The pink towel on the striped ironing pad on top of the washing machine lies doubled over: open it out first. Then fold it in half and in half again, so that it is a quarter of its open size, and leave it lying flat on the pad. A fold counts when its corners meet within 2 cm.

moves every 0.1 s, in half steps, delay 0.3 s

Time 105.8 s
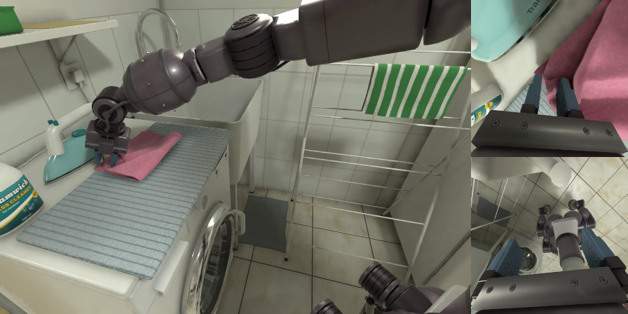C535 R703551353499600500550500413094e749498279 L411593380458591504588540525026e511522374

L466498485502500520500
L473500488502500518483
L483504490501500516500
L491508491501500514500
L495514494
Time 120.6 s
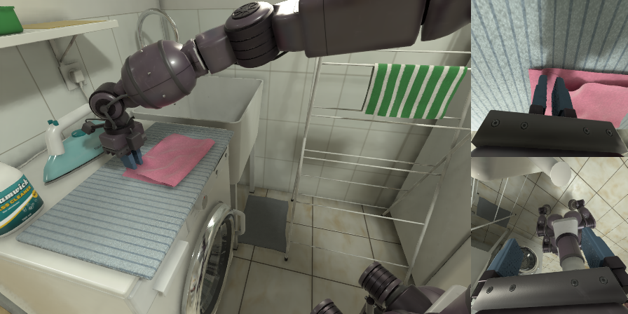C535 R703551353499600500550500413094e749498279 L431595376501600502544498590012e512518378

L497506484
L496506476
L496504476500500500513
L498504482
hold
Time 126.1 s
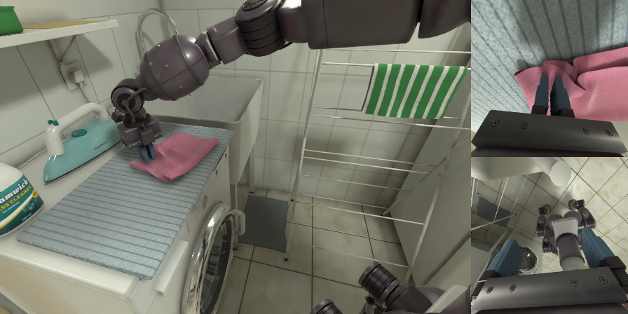C535 R703551353499600500550500413094e749498279 L438596385501600500573500568008e517514389

L496506474500480500500
L493504470500478500508
L495504470500476500500
L495504470500476498500
L498504474498480498500
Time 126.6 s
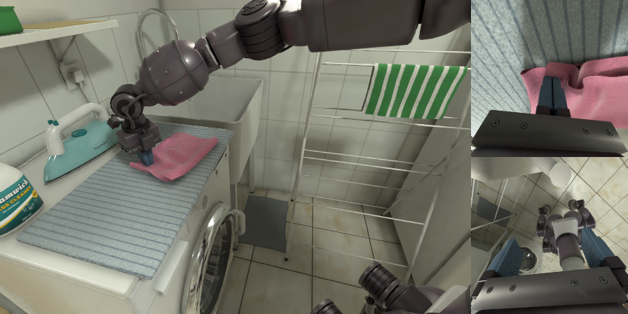C535 R703551353499600500550500413094e749498279 L437598382499600501565500576000e516516387

L498504478498482500500
L499504486
L499502492
L500486496
L502468498500498498503
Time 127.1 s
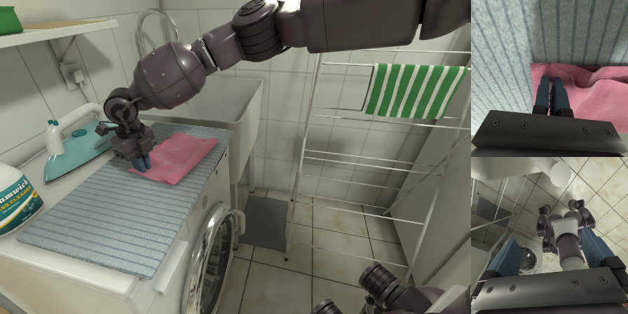C535 R703551353499600500550500413094e749498279 L436598376499600500551500586006e515516385

L506450501
L514440503500498500516
L535436507500496500500
L553436509500494500513
L563438512498494500500
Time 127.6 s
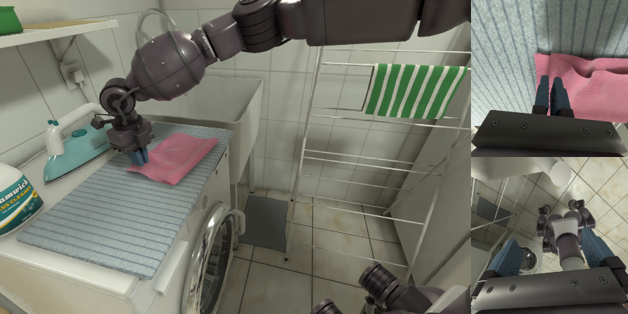C535 R703551353499600500550500413094e749498279 L437590375500600500550500587014e516512388

L561444510498494498506
L549456510500494498500
L535470505
L518484502
hold
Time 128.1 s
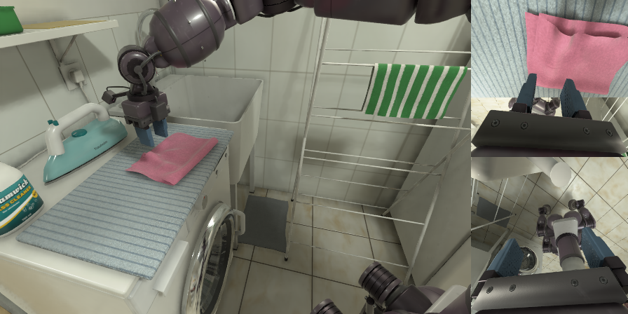C535 R703551353499600500550500413094e749498279 L451574378499600500545500589040e525496403

hold
hold
L500500500
L498502500500500500492
L484514499e489522491
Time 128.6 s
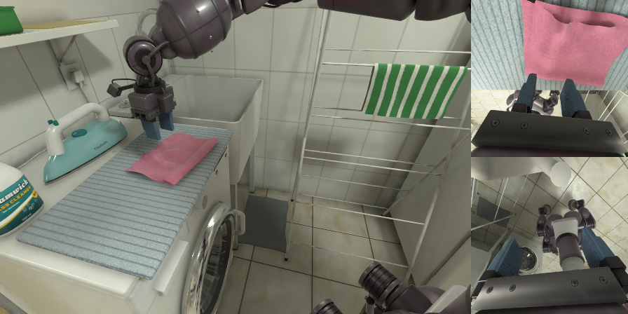C535 R703551353499600500550500413094e749498279 L454571378500600500544500590040e529491406

L466528497500502500479
L447544497500506500500
L437552496498508500489
L439556495500508500500
L445556497500506500500
L464556497
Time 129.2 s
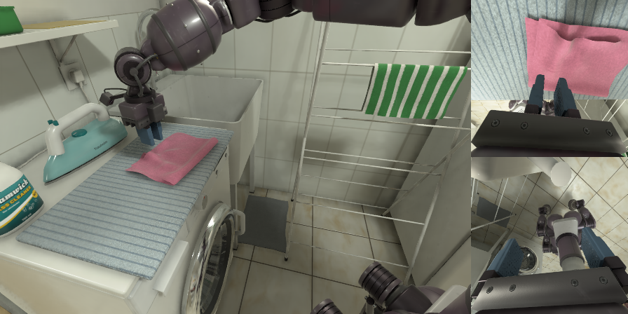C535 R703551353499600500550500413094e749498279 L446578378500600500547500589012e524498402

L482554500
L494546501
L498536500
L498528500
L498520500
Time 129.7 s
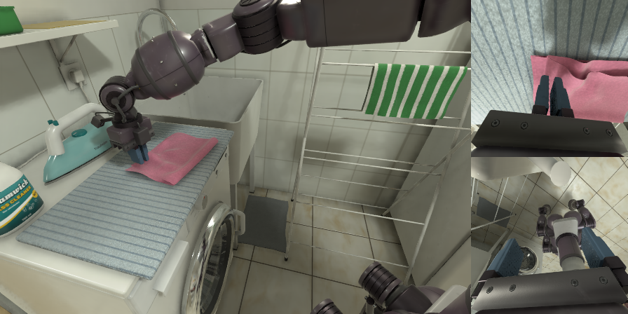C535 R703551353499600500550500413094e749498279 L436593377501600499550500587007e516513387

L495512488500496502500
L492504479500490502500
L489504471500488500500
L489504473500488498500
L494504480
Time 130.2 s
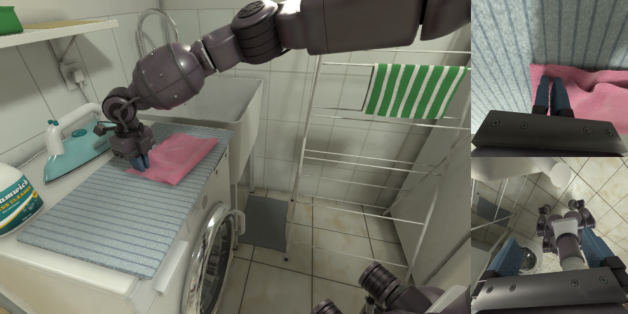C535 R703551353499600500550500413094e749498279 L435598376500600500548500588007e515517384

L497500492
L500486496
L502466498498500500503
L508448503
L521440510500500500516
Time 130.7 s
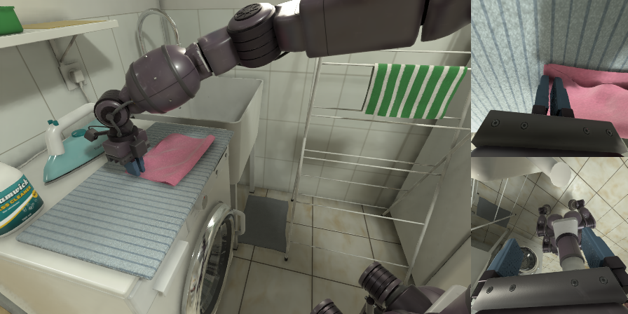C535 R703551353499600500550500413094e749498279 L433597372500600500542500591007e513518380

L544440520
L565444528500502500528
L573448533
L571454532498502498507
L556464523
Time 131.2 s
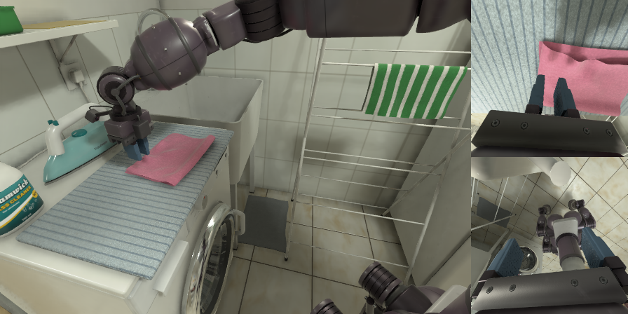C535 R703551353500600500550500413094e749498279 L440584374500600500542500591025e517507391

L540476516
L519488508500500500500
L506496503
hold
hold
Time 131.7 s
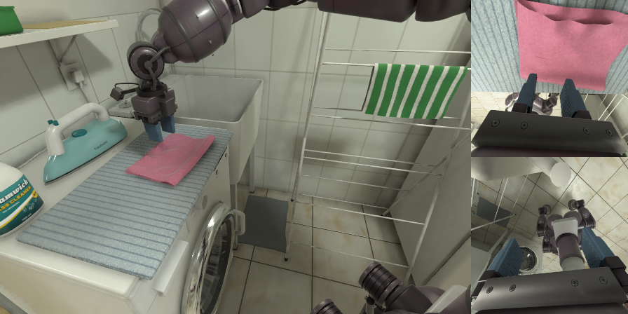C535 R703551353500600500550500413094e749498279 L454574381500600500544500590040e529493406

L496510522500498500496
L494522549500494500490
L491536573500492500500
L490542587500490500483
L489544595502488500500
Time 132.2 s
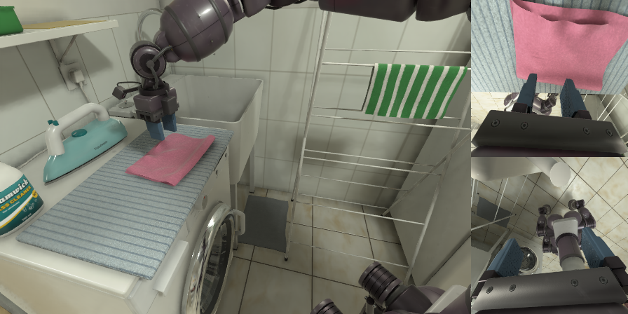C535 R703551353499600500550500413094e749498279 L454575384500600500543500591040e529492407

L488544593502488500497e498544496
L491548575500490500500
L495550553500494500500
L496548524
L499544508
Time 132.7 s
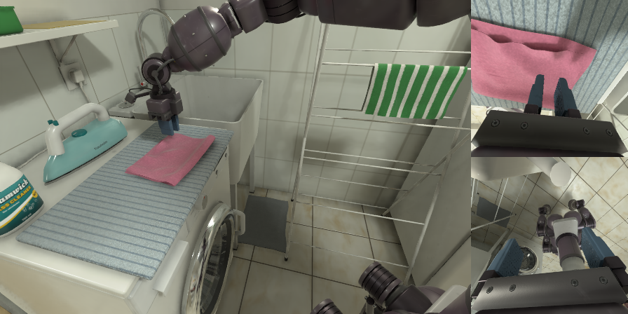C535 R703551353499600500550500413094e749498279 L451586407500600500533500594020e529500407

L498536500
L498526500
L501512508
L501508516
L502508522
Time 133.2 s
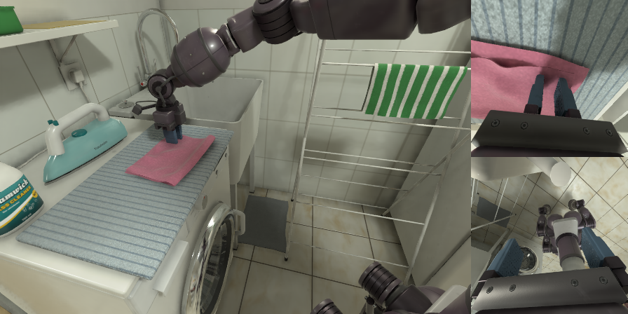C535 R703551353499600500550500413094e749498279 L451597412501600500532500595020e527511403

L504508522
L503508516
L503504508
L502490504
L502472504
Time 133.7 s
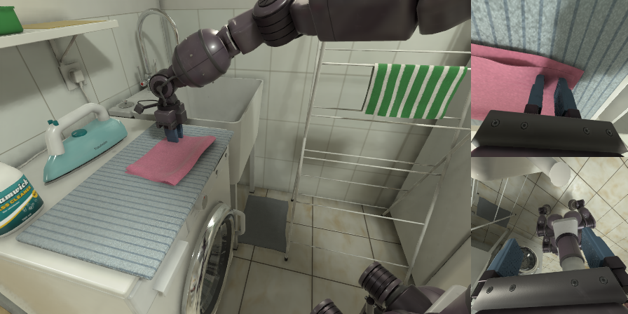C535 R703551353499600500550500413094e749498279 L451597415500600500532500595020e527512403

L506452497
L513440489500500500509
L530440475500502500500
L545442464500504500516
L552446459500506500500
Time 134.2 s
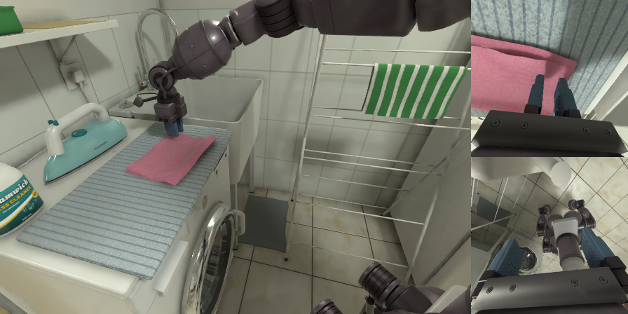C535 R703551353499600500550500413094e749498279 L452591415500600500532500595020e529507406

L552450459500506498510
L543464466498504498500
L530476475
L515488489
hold
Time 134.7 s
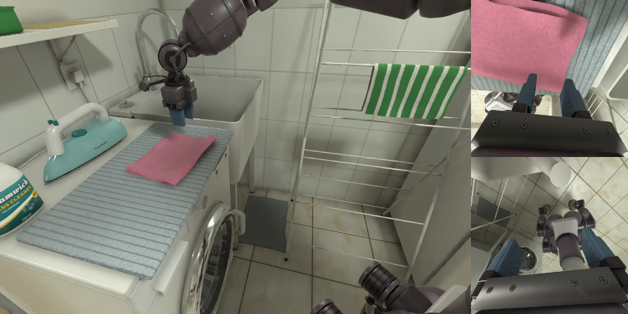C535 R703551353499600500550500413094e749498279 L464576406500600501535499594040e537489414

L500500500500502500500
hold
hold
L477510510502502504497
L452520524505504508492
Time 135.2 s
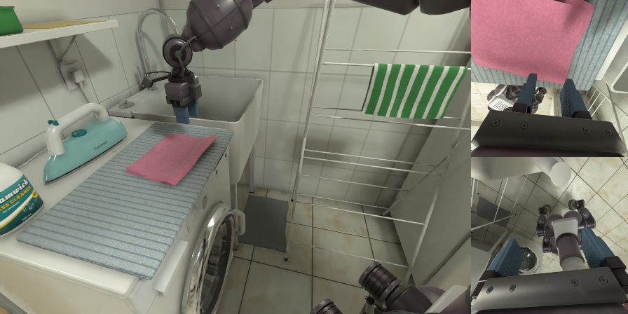C535 R703551353499600500550500413094e749498279 L466574404500600500536500593040e540484415

L429532535505504514500
L416538544508506517488
L410542546508508519500
L412542544508508517500
L433548534507506513500
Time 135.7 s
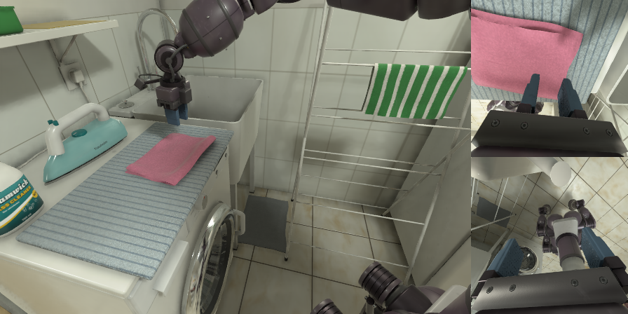C535 R703551353499600500550500413094e749498279 L455579409493600503539500592028e536490413

L458552522505502510500
L481552510
L494546505502500504497
L500536500502502502497
L502526500500502500497
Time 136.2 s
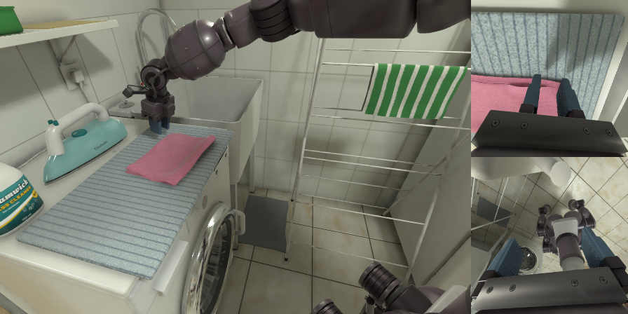C535 R703551353499600500550500413094e749498279 L438591418482598508543500590028e525509402

L504514498500500500500
L507510493
L509510491
L511510491
L509510491
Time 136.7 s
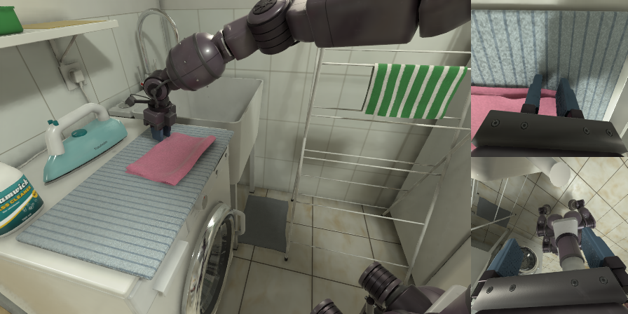C535 R703551353499600500550500413094e749498279 L438597418481598509544500590025e524515398

L506506495
L504494496
L504476498
L506456497
L514444497500500498508
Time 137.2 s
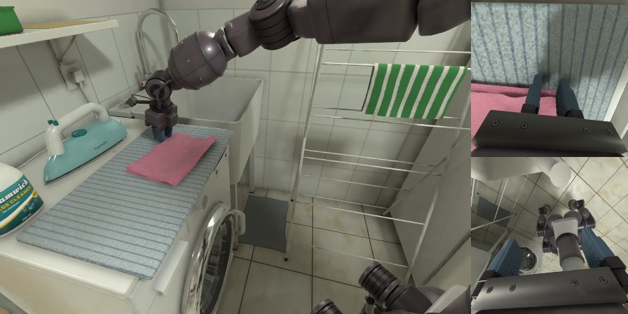C535 R703551353499600500550500413094e749498279 L440597417481598509544500590025e525513400

L535446493497496492500
L559452491493494487516e540446545
L577458489493494485500e548440546
L585458488492492483521
L581460487492492483500
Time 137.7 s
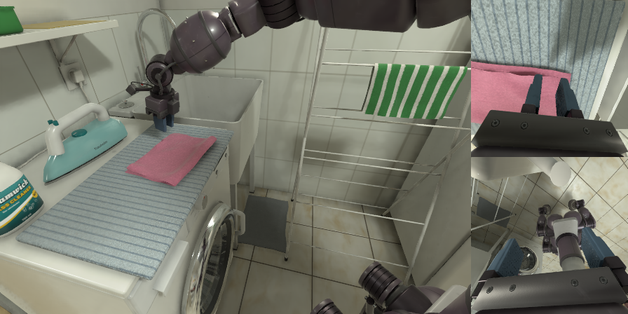C535 R703551353500600500550500413094e749498279 L445585416485599508542499591025e529503406

L571466487493494485503
L555476491495496488500
L538484495495496492500
L520492498
hold
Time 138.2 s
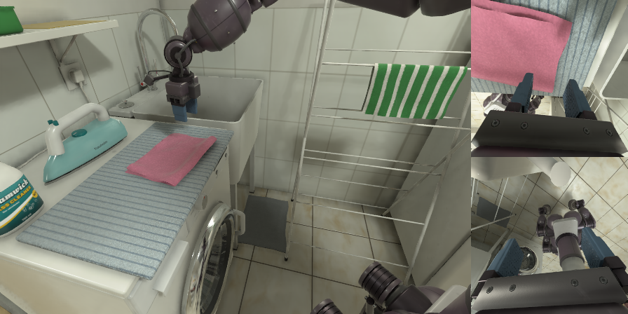C535 R703551353500600500550500413094e749498279 L465575412498600502537499593050e540487416

hold
hold
L494506474500502500496
L489512447500502500489
L483518419500502498500
L477520404500504498481
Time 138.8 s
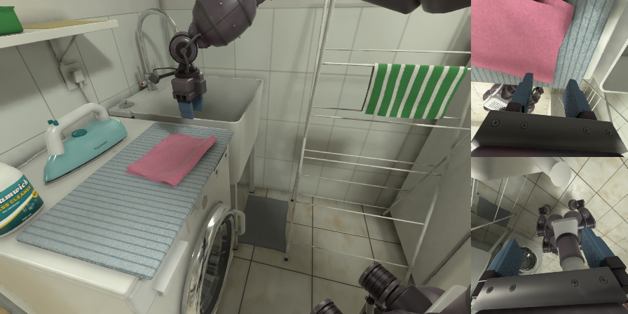C535 R703551353499600500550500413094e749498279 L469574412500600500535500594050e543483417

L476522394500504500500
L476524394500504500493
L476524394500504500500
L477526398500504500496
L482536417
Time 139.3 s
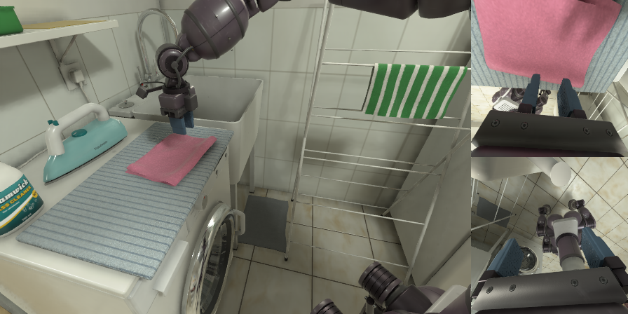C535 R703551353499600500550500413094e749498279 L464578391501600500538500592031e536490413

L489548441500502500500
L493556470
L497554490
L500546500
L502534502
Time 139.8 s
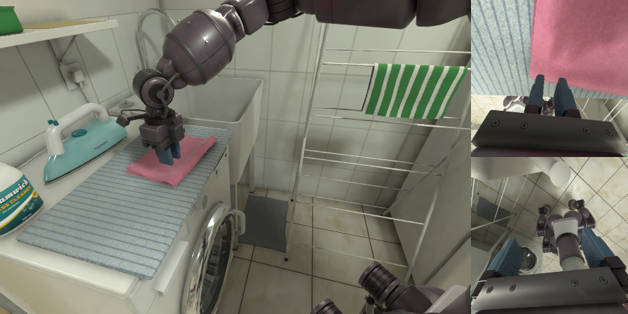C535 R703551353499600500550500413094e749498279 L459587368501600500541499591020e526501404

L500518502
L500504500
L500488500
L500472500
L500452500
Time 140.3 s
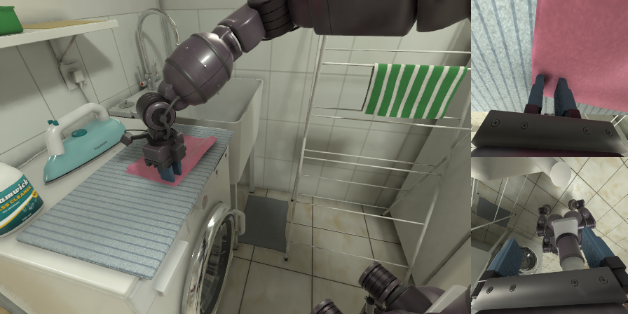C535 R703551353499600500550500413094e749498279 L458597367501600500541500591020e524507401

L500444500
L500448500
L500462500
L500480502
hold
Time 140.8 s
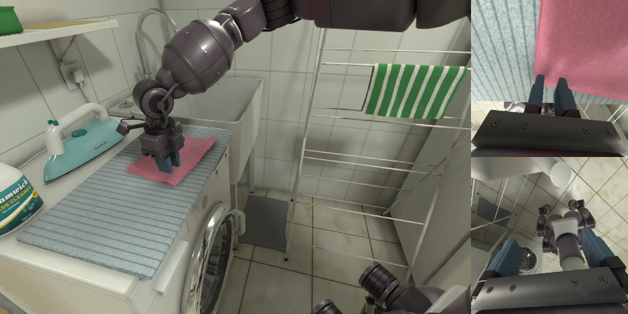C535 R703551353499600500550500413094e749498279 L459589367501600500541500591020e525502403

hold
hold
L507488487500500500509
L516474474500498500524
L523460464
L528452455500498500540
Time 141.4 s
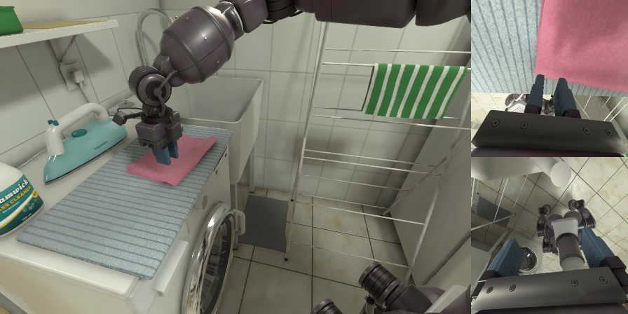C535 R703551353499600500550500413094e749498279 L459584367501600500541500591020e526499404

L530446451500496500500e509476507
L531444449500496500540e509478507
L533444449500496500530e507480505
L531446449500498500528
L530450451498498500500
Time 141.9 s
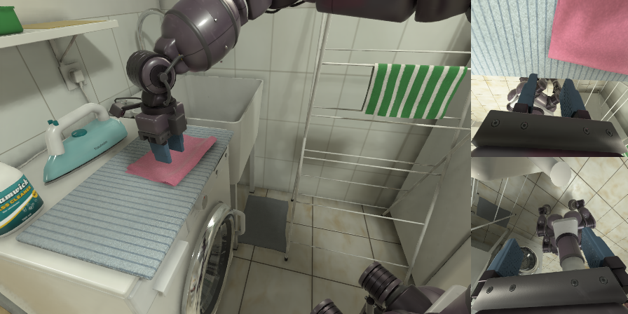C535 R703551353499600500550500413094e749498279 L464573357500600500539500592045e528493405

L526456459498498500506
L519466470500498500500
L512476479
L507490489500498498500
hold
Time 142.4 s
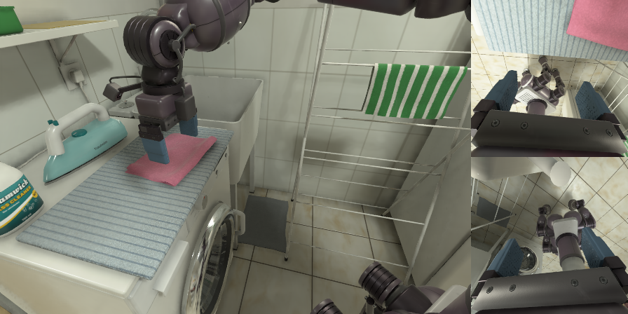C535 R703551353499600500550500413094e749498279 L473560344499600500537500593094e529488406

L500500500
hold
hold
hold
hold
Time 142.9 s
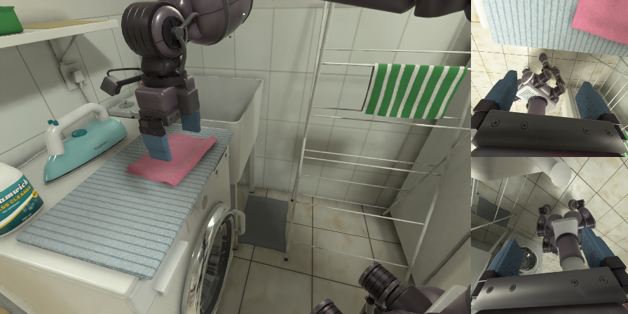C535 R703551353499600500550500413094e749498279 L474556341500600500536500593094e528487405

hold
hold
hold
hold
hold
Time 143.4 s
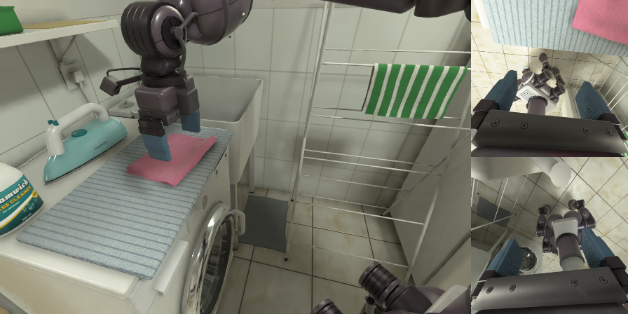C535 R703551353499600500550500413094e749498279 L474556341500600500536500593094e528487405

hold
hold
hold
hold
hold
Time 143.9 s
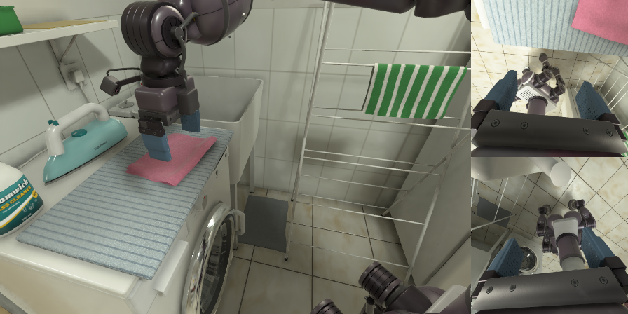C535 R703551353499600500550500413094e749498279 L474556341500600500536500593094e528487405

done
